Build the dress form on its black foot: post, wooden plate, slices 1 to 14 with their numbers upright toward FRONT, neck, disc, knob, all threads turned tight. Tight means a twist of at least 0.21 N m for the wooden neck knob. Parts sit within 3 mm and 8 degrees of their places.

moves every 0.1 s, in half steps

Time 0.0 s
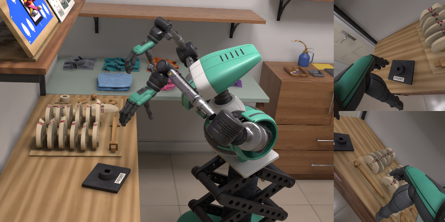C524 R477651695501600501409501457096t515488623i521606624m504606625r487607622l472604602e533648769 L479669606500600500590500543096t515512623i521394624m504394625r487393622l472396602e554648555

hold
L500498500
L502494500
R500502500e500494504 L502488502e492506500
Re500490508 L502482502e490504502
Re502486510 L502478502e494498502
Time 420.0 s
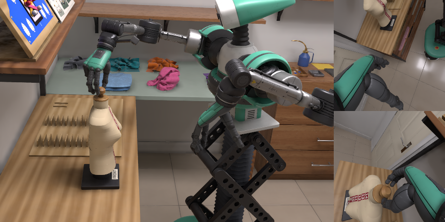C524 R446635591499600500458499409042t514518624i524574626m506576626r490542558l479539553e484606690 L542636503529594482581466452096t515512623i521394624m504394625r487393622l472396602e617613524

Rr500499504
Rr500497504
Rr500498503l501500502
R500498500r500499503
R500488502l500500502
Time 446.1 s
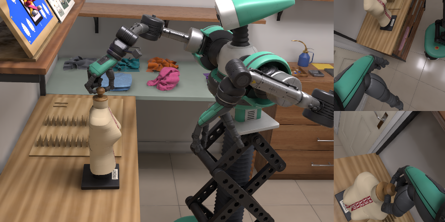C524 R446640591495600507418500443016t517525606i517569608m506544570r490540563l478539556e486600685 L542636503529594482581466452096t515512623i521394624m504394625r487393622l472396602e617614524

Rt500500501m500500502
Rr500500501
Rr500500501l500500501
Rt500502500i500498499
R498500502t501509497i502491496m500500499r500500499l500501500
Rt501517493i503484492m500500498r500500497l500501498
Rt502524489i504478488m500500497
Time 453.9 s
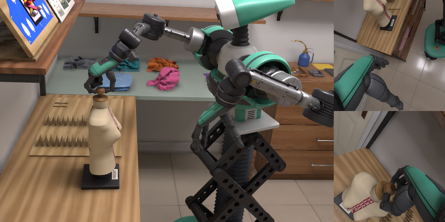C524 R446640592497600508407500464014t521528605i517567607m506545563r490543556l478542551e487598681 L542636503529594482581466452096t515512623i521394624m504394625r487393622l472396602e617614524

hold
R500500500500490500500
R500500500500480500500t503518493i503484493
R500500500500484500500t501506498i501494498
R500500500500494500500t499499500i500499500
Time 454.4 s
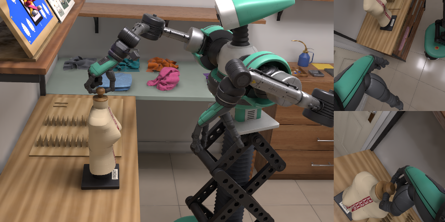C524 R446640592496600508411500455015t523527606i517568607m506545563r490543556l478542551e487599683 L542636503529594482581466452096t515512623i521394624m504394625r487393622l472396602e617614524

Ri500501500
Rt499500500
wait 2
R500498502t499497499i500501499
R500494502
R500492500t497491501i499508500m500499504r500499502l500499501
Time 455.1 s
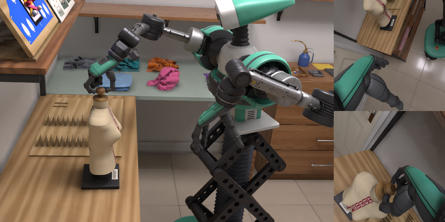C524 R446640592496600508411500455019t521524605i517570607m506545563r490543556l478542551e487599683 L542636503529594482581466452096t515512623i521394624m504394625r487393622l472396602e617614524

R500490500t496493501m500500506r500498506l501498505
Ri499505501m500500506r500499505l500498504
Rt498499500m500500506r500499503l500500504
Rm500499505r500500502l500499504
Rt499500500m500499504r500500502l501499504
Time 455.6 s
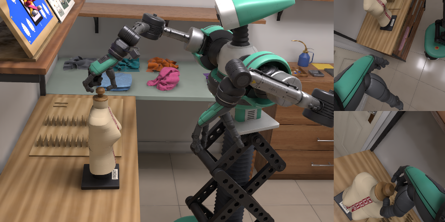C524 R446639592496600508411500455028t517517606i516577608m506544572r490541561l478540556e487598683 L542636503529594482581466452096t515512623i521394624m504394625r487393622l472396602e617614524

Rr500500502
Rr500500502
Rr500500502l500500501
R500492500r500500502
R500480500
R502466502r500499501
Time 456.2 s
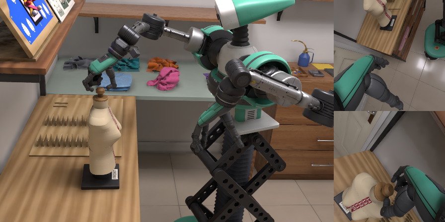C524 R446637592496600508411500455028t516517606i516577608m506544574r490541565l478539560e487598683 L542636503529594482581466452096t515512623i521394624m504394625r487393622l472396602e617614524

R502458504
R510460514
R520466530
R537476554e499480558
R549484573
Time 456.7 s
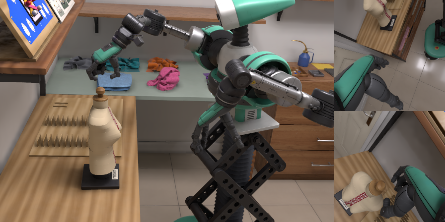C524 R450629597496600508411500455028t516517606i516577608m506544574r490540566l478539560e487594688 L542636503529594483581466452096t515512623i521394624m504394625r487393622l472396602e617614524

R561494587t499494505i499505505
R565498593t498490512i499509512
R567500593t499492511
R565500591i500505506e515498590
R559500583t499499502
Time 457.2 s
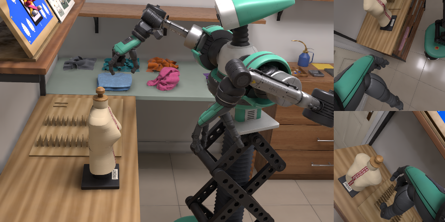C524 R466628619495600507411499455042t515508618i515586620m506544574r490540566l478539560e489593711 L542636503529594483581466452096t515512623i521394624m504394625r487393622l472396602e617614524

R549500569t500499501
R533500546
R516500522
hold
hold
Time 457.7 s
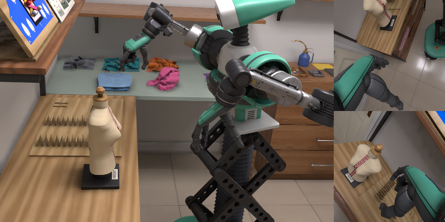C524 R473628629496600508411500455043t515507619i515587620m506544574r490540566l478539560e491594721 L542636503529594482581466452096t515512623i521394624m504394625r487393622l472396602e617614524

hold
R500500500
hold
hold
hold
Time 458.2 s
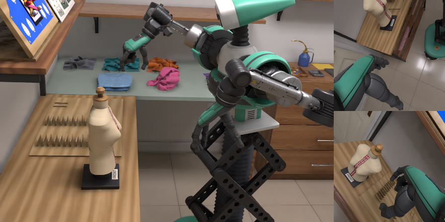C524 R473628629496600508411500455043t515507619i515587620m506544574r490540566l478539560e491594721 L542636503529594482581466452096t515512623i521394624m504394625r487393622l472396602e617614524

hold
hold
hold
hold
hold
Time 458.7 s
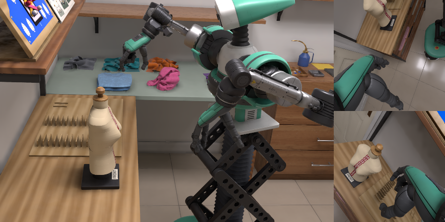C524 R473628629496600508411500455043t515507619i515587620m506544574r490540566l478539560e491594721 L542636503529594482581466452096t515512623i521394624m504394625r487393622l472396602e617614524

done
